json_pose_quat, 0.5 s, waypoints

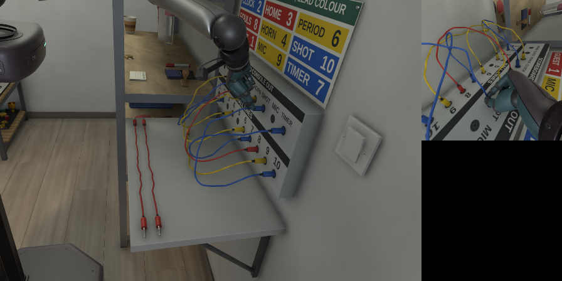R 698 -95 278, 63 -25 -73, -4 94 -35, 0, tips 18 37 124, 17 52 126, 6 44 68, -10 41 60, -22 40 55. Base. Camera 350 -807 607, 28 81 -51, 96 -25 13
{"arm": {"position": [0.698, -0.095, 0.278], "rotation": [0.328, -0.077, 0.928, -0.160], "gripper": 0.000, "thumb": [0.018, 0.037, 0.124], "index": [0.017, 0.052, 0.126], "middle": [0.006, 0.044, 0.068], "ring": [-0.010, 0.041, 0.060], "little": [-0.022, 0.040, 0.055]}, "base": [0.000, 0.000, 0.000]}

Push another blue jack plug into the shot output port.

{"arm": {"position": [0.659, -0.093, 0.289], "rotation": [0.333, -0.070, 0.928, -0.155], "gripper": 0.014, "thumb": [0.014, 0.026, 0.124], "index": [0.015, 0.069, 0.125], "middle": [0.006, 0.044, 0.074], "ring": [-0.010, 0.040, 0.066], "little": [-0.021, 0.039, 0.060]}, "base": [0.001, 0.000, 0.000]}
